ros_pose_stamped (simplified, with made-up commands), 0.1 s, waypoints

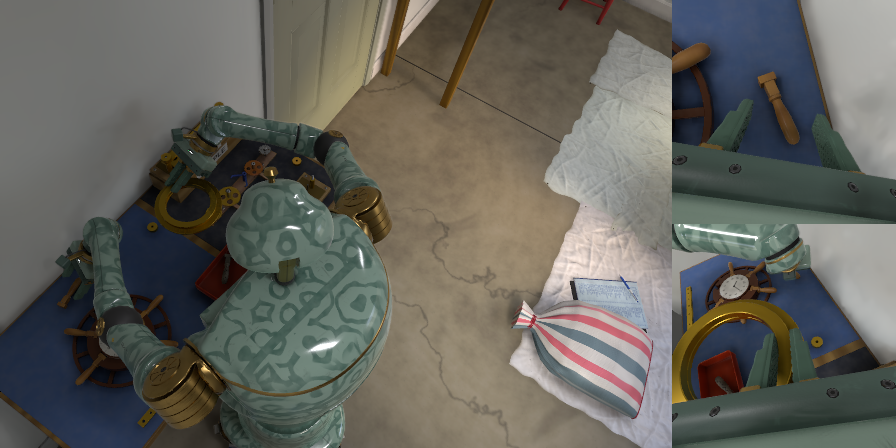R 506 -76 231, 5 80 -60, 100 -7 0, 15. L 564 257 36, 13 63 -77, 98 -21 0, 66. Base. Camera -204 248 1396, 25 -41 -88, -74 -67 10
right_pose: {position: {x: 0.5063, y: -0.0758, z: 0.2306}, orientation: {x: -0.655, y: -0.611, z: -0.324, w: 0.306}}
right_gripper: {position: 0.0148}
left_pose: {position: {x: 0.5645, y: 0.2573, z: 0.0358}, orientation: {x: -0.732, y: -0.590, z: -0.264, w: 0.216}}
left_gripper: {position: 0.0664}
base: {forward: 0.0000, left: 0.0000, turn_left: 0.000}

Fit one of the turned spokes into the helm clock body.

right_pose: {position: {x: 0.5070, y: -0.0752, z: 0.2310}, orientation: {x: -0.655, y: -0.611, z: -0.324, w: 0.306}}
right_gripper: {position: 0.0000}
left_pose: {position: {x: 0.5624, y: 0.2569, z: 0.0224}, orientation: {x: -0.731, y: -0.589, z: -0.270, w: 0.217}}
base: {forward: 0.0004, left: 0.0001, turn_left: 0.000}
